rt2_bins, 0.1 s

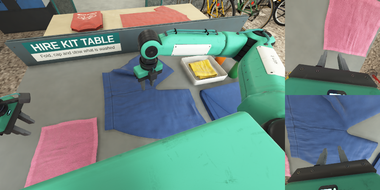R 457 -159 115, 0 -1 -100, 18 -98 1, 36. L 407 332 115, -1 0 -100, -99 11 1, 36. Base. Camera 123 -22 545, 55 -18 -82, -32 -95 0

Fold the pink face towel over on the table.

0 123 140 127 128 129 139 171 126 129 126 128 128 128 172 128 128 128
